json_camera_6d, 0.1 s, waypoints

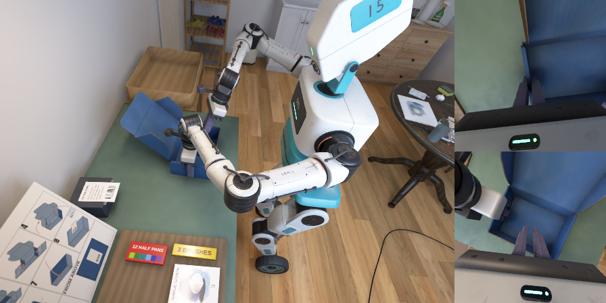R -101 -70 997, -41 73 55, -20 -66 73, 16. L -147 84 977, -12 66 74, 11 -73 67, 8. Base. Camera 826, 11 -66 -74
{"right": {"position": [-0.101, -0.070, 0.997], "rotation": [-0.890, -0.192, -0.414, -0.196, -0.658, 0.727], "gripper": 0.016}, "left": {"position": [-0.147, 0.084, 0.977], "rotation": [-0.987, -0.158, -0.014, 0.107, -0.732, 0.673], "gripper": 0.008}, "base": [0.000, 0.000, 0.000]}

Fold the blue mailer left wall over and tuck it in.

{"right": {"position": [-0.094, -0.018, 0.951], "rotation": [-0.733, -0.233, -0.639, -0.406, -0.605, 0.685], "gripper": 0.016}, "left": {"position": [-0.146, 0.086, 0.982], "rotation": [-0.987, -0.162, -0.012, 0.113, -0.739, 0.665], "gripper": 0.005}, "base": [0.001, 0.000, 0.000]}
